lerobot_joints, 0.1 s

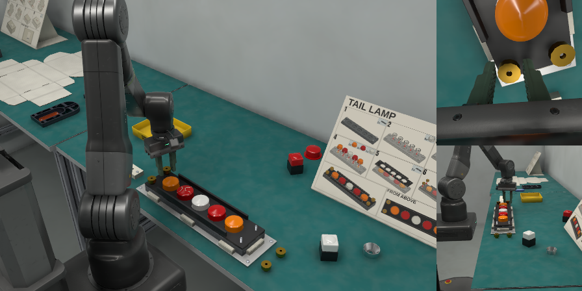R joints -40 29 112 0 39 144, 373 174 58, 0 0 -100, -97 25 0, 32. Torso joints 410. Base. Camera -335 -735 902, 60 58 -55, 69 -73 -2
{"j1.pos": -39.5, "j2.pos": 28.6, "j3.pos": 112.1, "j4.pos": 0.1, "j5.pos": 39.4, "j6.pos": 144.1, "grip.pos": 29, "t1.pos": 410.5, "forward.pos": 0.0, "left.pos": 0.0, "turn_left.pos": 0.0}

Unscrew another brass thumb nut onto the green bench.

{"j1.pos": -39.6, "j2.pos": 28.7, "j3.pos": 112.2, "j4.pos": 0.1, "j5.pos": 39.2, "j6.pos": 144.1, "grip.pos": 0, "t1.pos": 410.5, "forward.pos": 0.0, "left.pos": 0.1, "turn_left.pos": 0.0}
